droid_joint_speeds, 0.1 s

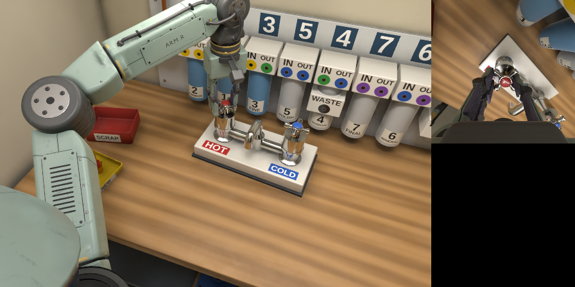R joints -44 116 82 77 -114 -102 -77, 777 4 150, 0 0 -100, 62 -78 0, 37. Torso joints 584. Camera 154 -194 689, 65 23 -72, 34 -94 1

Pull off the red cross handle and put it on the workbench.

[0.00, 0.06, -0.07, -0.07, -0.03, -0.09, 0.02, 1.00, 0.000]
